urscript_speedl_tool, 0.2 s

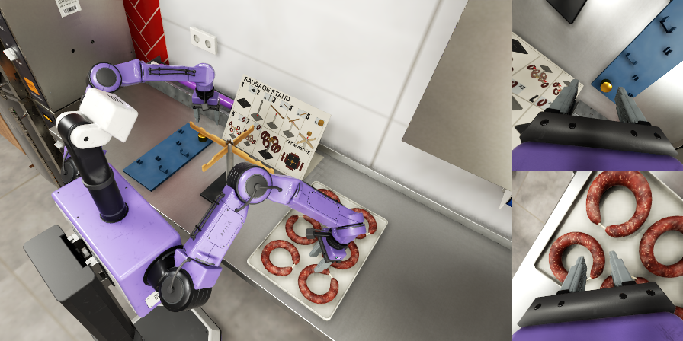R 232 1032 530, -30 95 -5, -18 0 98, 43. L -161 927 1083, 0 100 0, -100 0 9, 68. Base. Camera 1104, 3 75 66, 100 -4 0

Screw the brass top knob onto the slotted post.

speedl(in_tool([0.000, 0.000, 0.000, 0.00, 0.00, 0.00]), a=5) # right
rq_move(138) # right
speedl(in_tool([-0.126, 0.086, 0.171, 0.00, 0.03, -0.43]), a=5) # left
rq_move(70) # left
set_base([0.000, 0.000, 0.00])
